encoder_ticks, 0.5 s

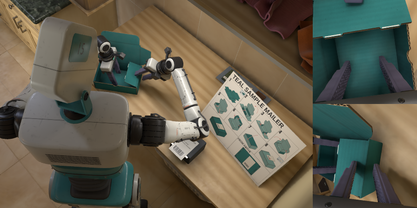R joints 24 37 -22 99 71 -77 35, 505 -161 74, 24 60 -76, -9 -77 -63, 37. L joints 60 1 -64 58 59 -86 -48, 524 -34 17, -2 -17 -98, -99 12 0, 63. Torso joints 395. Base. Camera -417 -262 1430, 49 1 -87, 6 -100 2
2326,2468,1798,3172,2859,1172,2446,37,2726,2057,1317,2707,2716,1073,1503,63,395,0,0,2048

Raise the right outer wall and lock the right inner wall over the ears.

2467,2404,1660,3133,2707,1056,2546,38,2719,2055,1314,2697,2712,1084,1503,64,395,0,0,2048
